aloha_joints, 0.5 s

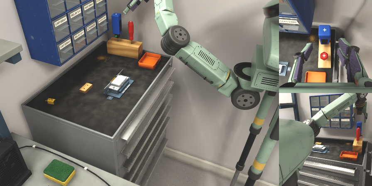R joints -6 119 69 63 108 99 -54, 846 -268 262, 65 0 -76, 0 -100 0, 66. Torso joints 618. Base. Camera 347 947 734, 27 -74 -61, -94 -34 0
[-0.110, 2.070, 1.203, 1.097, 1.886, 1.735, -0.938, 0.55, 0.618, 0.000, 0.000, 0.000]

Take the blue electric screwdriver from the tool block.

[-0.096, 2.009, 1.253, 1.044, 1.923, 1.650, -0.901, 0.55, 0.618, 0.000, 0.000, 0.000]
